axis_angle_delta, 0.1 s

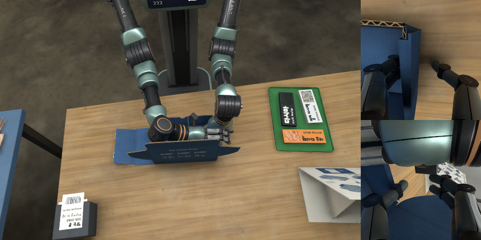R 652 130 126, 4 89 -45, 3 45 89, 37, tips 0 -32 147, 12 23 146, -12 23 147. L 585 120 21, 0 -9 -100, 0 100 -9, 37, tips 0 27 145, 12 -26 146, -12 -26 146. Base. Camera 952 7 922, -44 -3 -90, 5 100 -5

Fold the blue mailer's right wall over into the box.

right position: 0.0 0.0 0.0; rotation: 0.42 0.89 -0.18 0.1; gripper: 3.0; thumb: 0.0 0.8 -0.1; index: 0.0 0.0 0.0; middle: 0.0 0.0 0.0
left position: 0.0 0.1 -0.1; gripper: 3.6; thumb: 0.0 0.0 0.0; index: 0.0 0.0 0.0; middle: 0.0 -0.1 0.0
base: 0.0 0.0 0.0
